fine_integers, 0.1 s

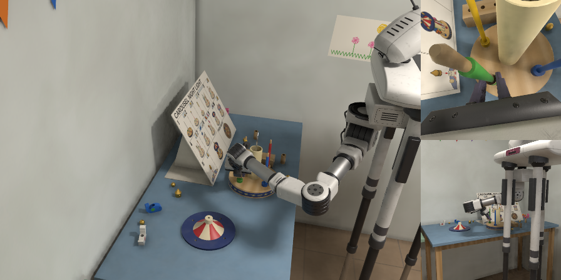R 689 -17 885, 0 -57 -82, -100 0 0, 22. Base. Camera 508 1432 1912, 18 -84 -51, -97 -23 3
68904,-1680,88466,18692,-18753,5884,2152,0,0,0

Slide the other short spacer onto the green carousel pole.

68953,-1601,87561,18745,-18786,5885,0,0,0,1
